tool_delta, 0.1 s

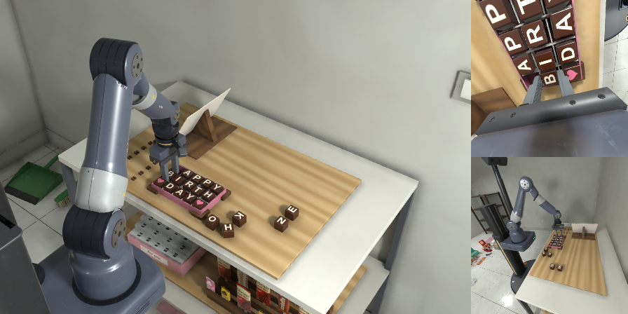R -197 1039 1193, -1 100 1, -60 0 -80, 33. Base. Camera 1085, 0 63 77, 100 0 0

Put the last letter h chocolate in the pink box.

R500500495500500500500 B500500500
